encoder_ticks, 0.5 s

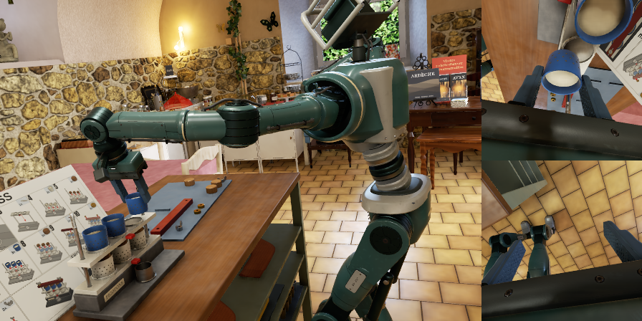R joints -28 116 18 125 102 -67 43, 350 -329 982, 0 0 -100, 0 -100 0, 110. L joints 113 80 -107 57 -69 99 -96, 403 600 1051, 9 -34 -94, 97 26 0, 50. Torso joints 414. Base. Camera -355 1191 1341, 57 -78 -25, -82 -55 -13
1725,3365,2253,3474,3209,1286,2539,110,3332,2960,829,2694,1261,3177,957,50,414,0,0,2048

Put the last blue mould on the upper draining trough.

1728,3365,2253,3474,3212,1283,2538,110,3312,2898,804,2592,1287,3164,907,42,412,0,0,2048
